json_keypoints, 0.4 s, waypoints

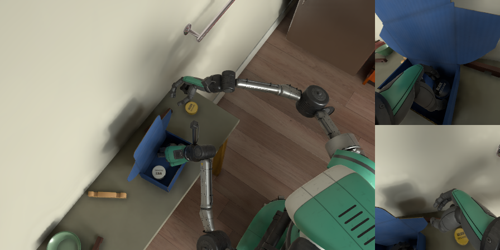R 739 -130 183, 25 72 -65, 94 -33 -1, 27, tips 15 26 124, 24 68 125, 6 68 126, -10 40 66, -21 39 60. L 668 12 32, 30 -23 -93, -70 -71 -4, 63, tips 15 -8 124, 24 -85 125, 6 -87 125, -10 -41 64, -21 -39 58. Base. Camera 316 347 1456, 24 -30 -92, -82 -57 -3
{"right": {"points": [708.4, -216.6, 260.1, 716.4, -122.2, 182.7, 760.8, -137.9, 182.4], "thumb": [15.1, 25.8, 124.2], "index": [24.0, 68.0, 125.0], "middle": [6.1, 67.9, 125.6], "ring": [-9.8, 40.3, 66.2], "little": [-20.9, 39.3, 59.8]}, "left": {"points": [632.4, 40.1, 143.1, 639.0, -17.4, 30.1, 696.8, 41.7, 33.7], "thumb": [15.0, -8.3, 124.3], "index": [24.0, -85.4, 125.4], "middle": [6.2, -86.7, 125.2], "ring": [-10.3, -40.8, 64.3], "little": [-21.4, -38.6, 58.1]}, "base": [0.0, 0.0, 0.000]}

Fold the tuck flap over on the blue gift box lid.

{"right": {"points": [708.1, -216.6, 260.4, 716.2, -122.3, 183.0, 760.5, -138.0, 182.8], "thumb": [15.2, 25.7, 123.7], "index": [23.8, 67.6, 125.1], "middle": [6.1, 67.4, 124.9], "ring": [-9.7, 39.7, 65.8], "little": [-20.6, 39.3, 59.9]}, "left": {"points": [622.3, 43.2, 228.7, 630.0, -8.1, 113.8, 687.7, 43.1, 120.9], "thumb": [15.1, -11.8, 124.3], "index": [23.9, -83.5, 125.4], "middle": [6.2, -85.7, 125.3], "ring": [-10.2, -40.4, 66.7], "little": [-21.4, -39.6, 59.1]}, "base": [-0.1, 0.1, 0.000]}
